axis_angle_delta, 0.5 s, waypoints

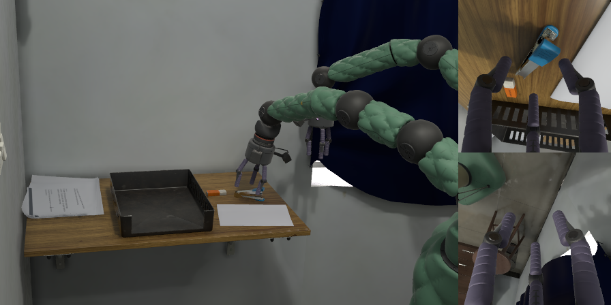R 598 -260 972, -5 8 -100, 99 9 -5, 54. L 731 -37 897, 23 6 -97, -94 27 -20, 66. Camera -119 1610 1591, 47 -83 -30, -86 -50 4

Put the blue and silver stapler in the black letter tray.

right position: 0.0 0.0 0.0
left position: 0.6 0.2 -2.3; rotation: -0.05 -0.61 0.79 0.2
